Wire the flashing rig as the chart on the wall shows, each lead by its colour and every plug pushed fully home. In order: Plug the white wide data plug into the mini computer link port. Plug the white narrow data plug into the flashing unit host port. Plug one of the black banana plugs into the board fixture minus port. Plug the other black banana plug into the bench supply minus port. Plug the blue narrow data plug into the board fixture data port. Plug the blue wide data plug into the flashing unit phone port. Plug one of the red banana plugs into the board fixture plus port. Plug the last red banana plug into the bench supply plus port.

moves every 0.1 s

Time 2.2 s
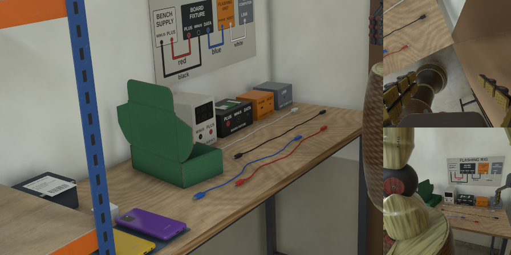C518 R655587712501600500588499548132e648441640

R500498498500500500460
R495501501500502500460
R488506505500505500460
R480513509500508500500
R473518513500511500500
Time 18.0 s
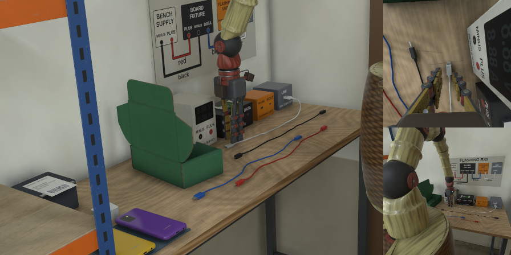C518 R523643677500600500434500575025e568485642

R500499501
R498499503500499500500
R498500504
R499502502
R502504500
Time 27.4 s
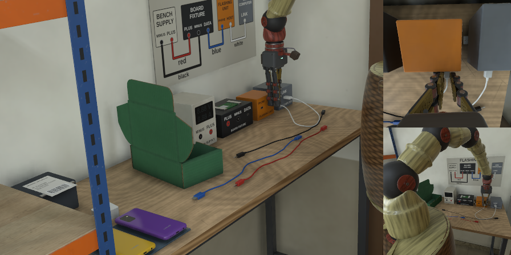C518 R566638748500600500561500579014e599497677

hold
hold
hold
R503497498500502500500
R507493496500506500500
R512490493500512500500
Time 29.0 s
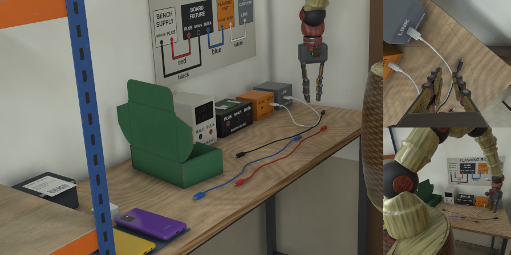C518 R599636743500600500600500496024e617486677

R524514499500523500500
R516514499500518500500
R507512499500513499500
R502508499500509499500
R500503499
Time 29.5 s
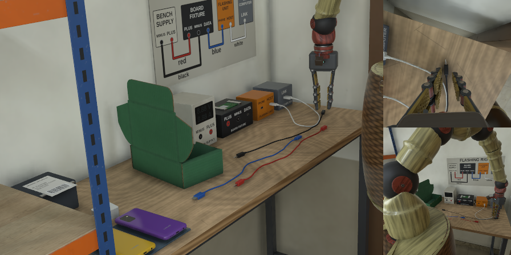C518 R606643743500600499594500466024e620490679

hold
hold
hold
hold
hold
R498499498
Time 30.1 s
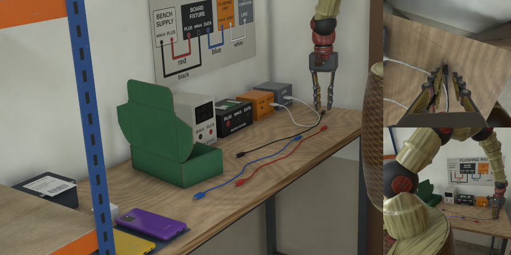C518 R607643743500600500594500465024e620490680

hold
hold
R500498499
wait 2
R500500499
R500502500
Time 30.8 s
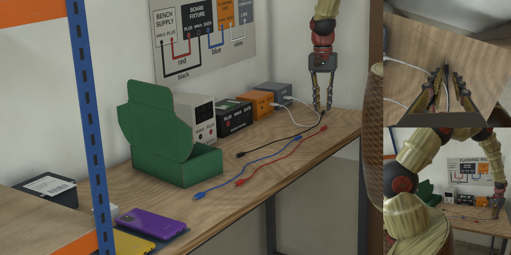C518 R606644742500600500594500465024e620491680

R500504500501500500500
R500504500
R500504499
R500504498
R501504498
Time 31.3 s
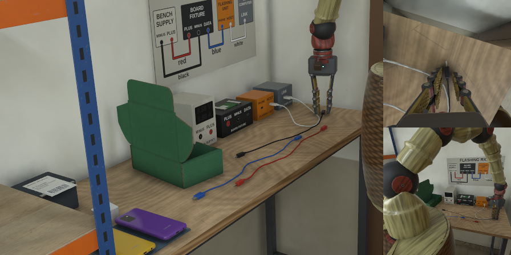C518 R606646743500600500594500465024e620493680

R501503498
R500502499
R500498499
hold
hold
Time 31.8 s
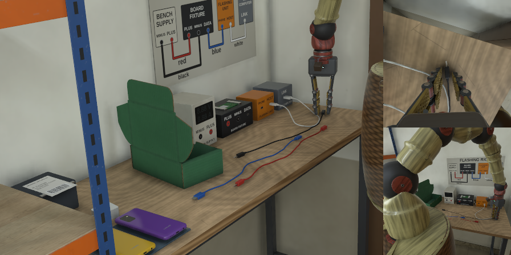C518 R606647743500600500594500465024e620493681

hold
hold
hold
R500499498500500500476
hold
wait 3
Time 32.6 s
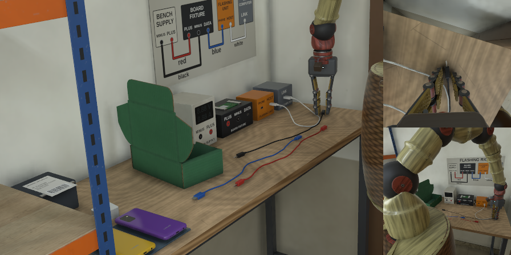C518 R606647743500600500594500465020e620493680

hold
hold
hold
hold
hold
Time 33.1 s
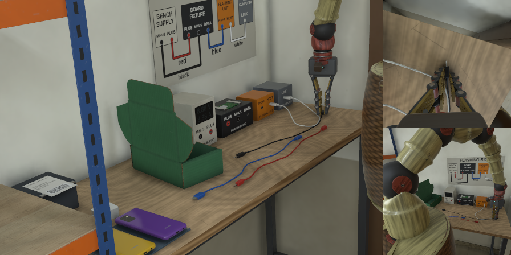C518 R606647743500600500594500465010e620493681

hold
hold
R499488498500495500500
R495478496500490500500
R485473491500486500500
R474477483500483500500
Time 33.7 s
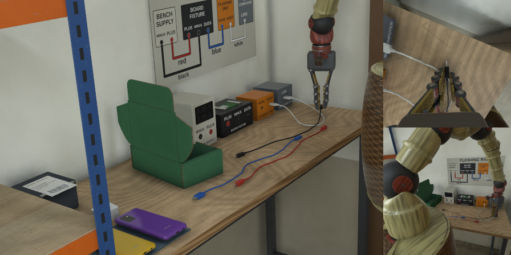C518 R603641741500600500597500477010e619488678

R465484478500481500500
R461490476500480500500
R461495475500480500500
R461496476500480501500
R461497476499480501500
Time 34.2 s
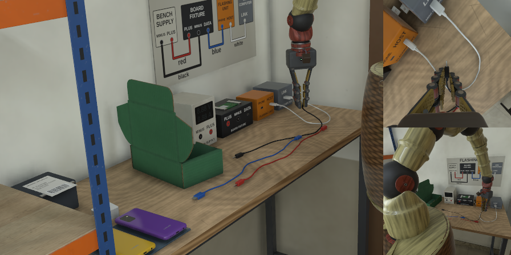C518 R584636730500600501599500512010e607483671

R462497475499480501500
R462497475500479500500
R461497475500479500500
R461497475500480501500
R462497476499480501500
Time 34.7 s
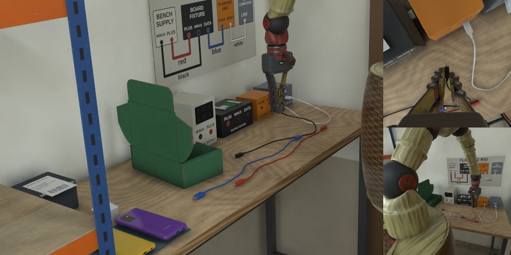C518 R562636719501600501588499547010e594482664

R462497476499480501500
R463498477500480501500
R466500478500482501500
R471501480500484501500
R480505485500488501500
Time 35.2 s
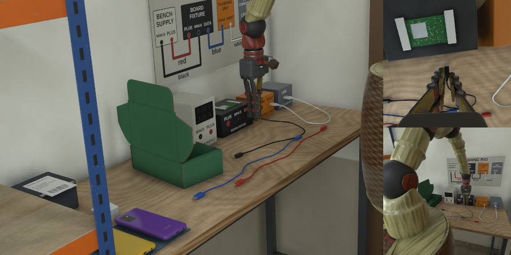C518 R543636708500600500568500574010e583483657

R489507491500491501500
hold
R500500499
R501498500500500500500
hold
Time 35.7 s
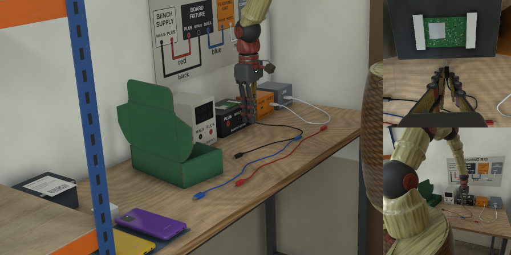C518 R540639706500600500561500579010e581485656

R501498499
hold
hold
R503498500
R504498500
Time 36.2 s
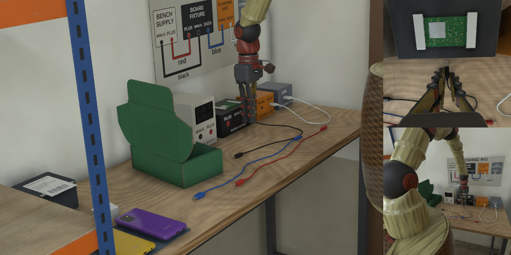C518 R540639706500600500561500579010e581485656

R503498500
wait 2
R501498500
R499497501
R498496501
R497497502
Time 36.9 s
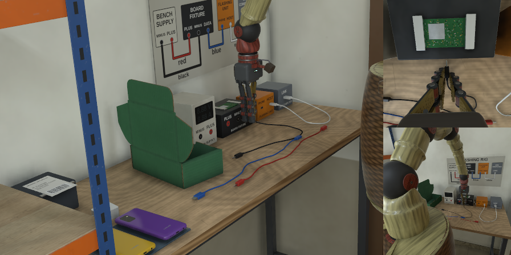C518 R540638706500600500561500579010e581485656

R498498502
R497498502
R497498502
R497498503
R497498503
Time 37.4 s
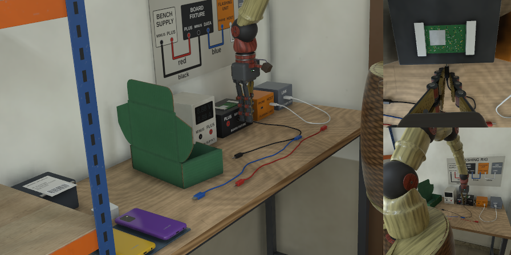C518 R538638708500600500561500579010e580486657

R497498503
R497498503
R496497504
R495497505
R495496505
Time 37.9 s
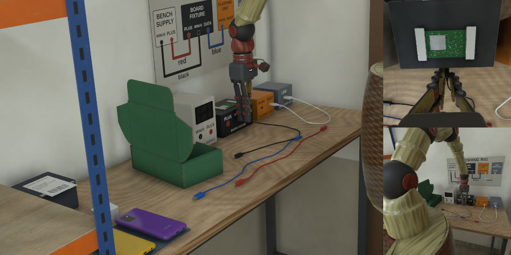C518 R536638709501600499561500579010e579488658

R495496505
R493495506
R492495507
R491494508
R492494507
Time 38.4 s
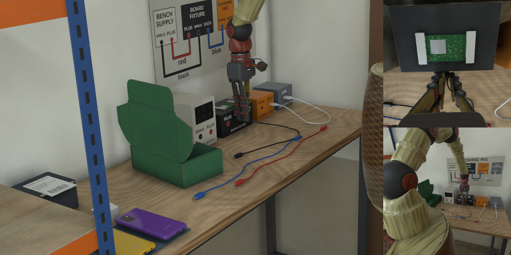C518 R535638710502600499561500579010e578489658

hold
R494494505
R495495504
R497496503
R498496502
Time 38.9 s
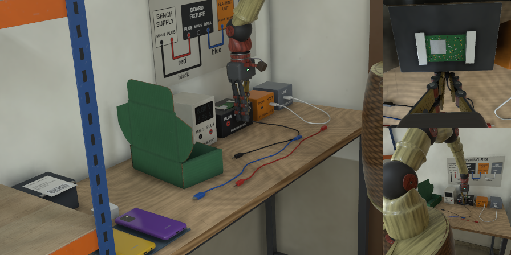C518 R535638710502600499561500579010e578489658

R499497501
R501498500
hold
R501498500
hold
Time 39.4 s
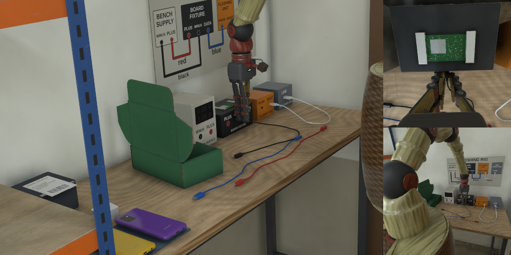C518 R535638710500600500561500579010e579488658

hold
R501498500500500500514
hold
hold
hold
hold
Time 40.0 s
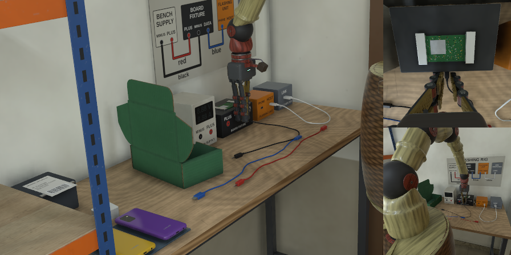C518 R535638710500600500561500579019e579488658

hold
hold
hold
R503495497500497501500
R507489493500492501500
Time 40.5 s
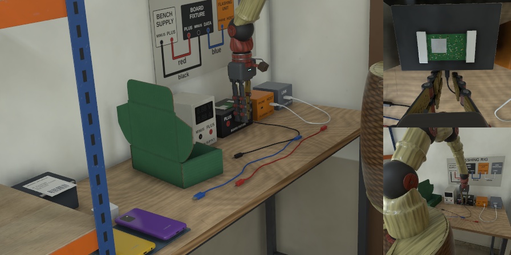C518 R535637709500600500559500581024e579487657

R509485485500486500500
R508484474500480500500
R504488463500475500500
R500493456500472500500
R496499451500470500500
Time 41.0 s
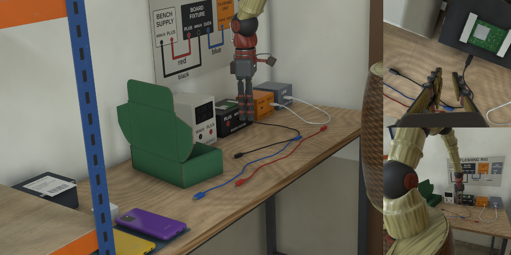C518 R536632692500600500522500598024e580478649

R494502451500469500500
R493502451499469500500
R493502452499469500500
R493503452499469500500
R494506452500469500500
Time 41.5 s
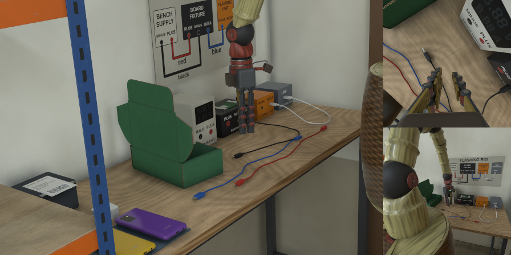C518 R532634670500600500472500596024e574474637

R493508457500472500500
R496513464499475500500
R497515476499480501500
R500515487499486501500
R500511496499491500500
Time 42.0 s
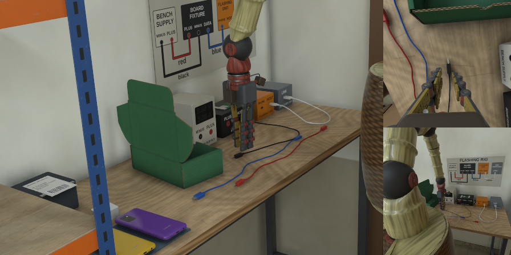C518 R528642654500600500435500576024e568478629

R501505499500496500500
hold
hold
hold
R501498500
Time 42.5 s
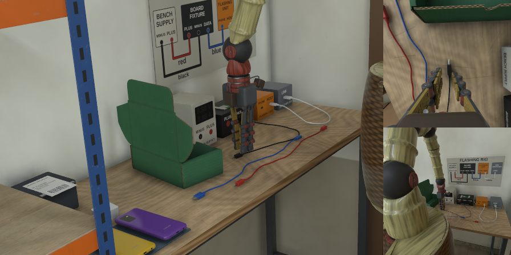C518 R528643654500600500433500574024e567479629

R498499502
R497500502
R498502501
R500503500
R501503500
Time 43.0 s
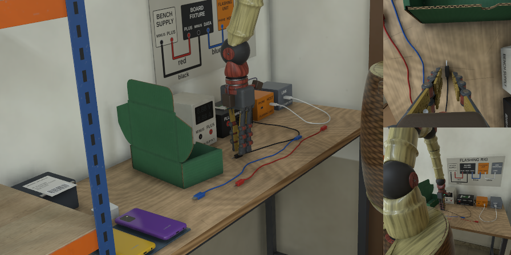C518 R527645654500600500433500574024e566480630

R501504500
R501504500
R501505500
R502503500
R502502499
